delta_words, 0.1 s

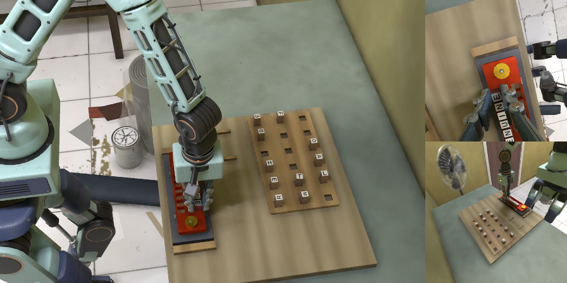R -36 1080 694, -2 100 1, -99 -2 -14, 19. Base. Camera 1162, 0 78 62, 100 0 0

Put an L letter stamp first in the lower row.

R up 9 B500500500
